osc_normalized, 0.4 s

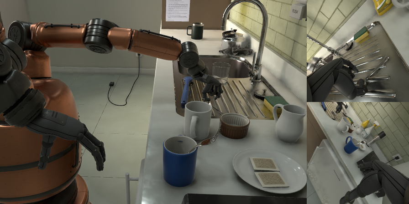R 243 -511 143, 0 0 -100, 100 0 0, 81, tips 13 -10 103, 18 89 104, 3 90 105, -11 90 102. L 697 -46 18, 2 -7 -100, -94 -35 0, 11, tips 14 -23 90, 15 -57 91, 5 -36 63, -8 -34 55. Camera 319 -923 446, 16 89 -42, 99 -17 1

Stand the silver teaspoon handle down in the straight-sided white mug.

[0.000, 0.000, 0.000, 0.000, 0.000, 0.000, -1.00, 0.000, 0.000, 0.000, 0.000, 0.000, 0.000, 0.000, 0.000, 0.000, 0.000, 0.000, 0.000, -0.010, -0.001, -0.146, 0.000, 0.000, 0.033, 0.82, 0.007, 0.007, 0.005, 0.000, 0.007, 0.005, -0.001, -0.003, 0.001, -0.003, 0.000, 0.010]
